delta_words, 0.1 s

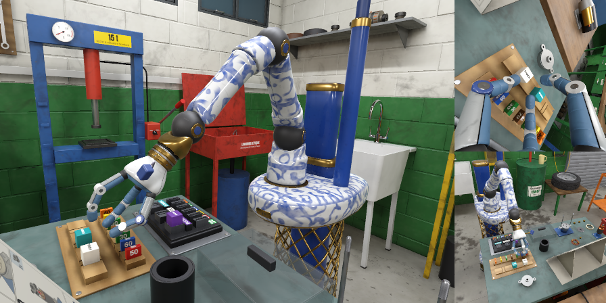R -226 249 478, -57 70 -44, -80 -35 48, 39, tips 0 -28 146, 24 14 146, -24 14 147. Base. Camera 335, 1 21 98, 100 -3 0

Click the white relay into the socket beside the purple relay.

R down 4 near 1 tipaway 0 open 1t500501501i501500500m500500500 B500500500
